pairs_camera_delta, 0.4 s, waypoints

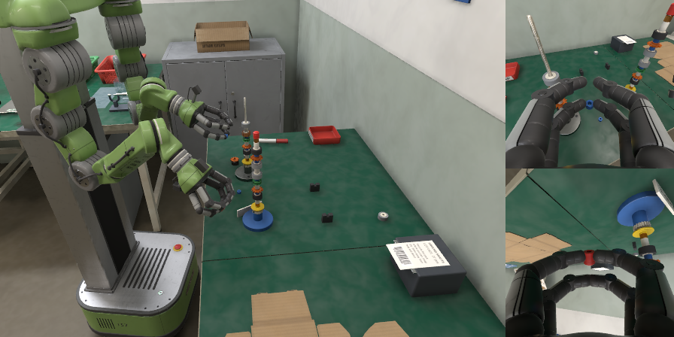R -66 98 861, 70 71 12, 40 -51 76, 7, tips 18 -12 130, 18 12 130, -18 5 129, -18 -5 130. L -84 -121 1046, 89 45 -3, -30 53 -80, 8, tips 18 12 146, 18 -12 147, -18 -12 147, -18 13 147. Base. Camera 678, -2 -84 -55

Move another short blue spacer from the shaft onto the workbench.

R: grip=-7 thumb thumb_x=+0 thumb_y=+16 thumb_z=-11 index index_x=-4 index_y=-25 index_z=-20 middle middle_x=+0 middle_y=-24 middle_z=-19 ring ring_x=+0 ring_y=+24 ring_z=-19 | L: position x=+0 y=+93 z=+27 rotation rx=+0.2 ry=+4.6 rz=+2.7 grip=-1 thumb thumb_x=+0 thumb_y=+0 thumb_z=+0 index index_x=+0 index_y=+0 index_z=+0 middle middle_x=+0 middle_y=+3 middle_z=-1 ring ring_x=+0 ring_y=-4 ring_z=-2 | base forward=+0 left=+0 turn_left=+0.0
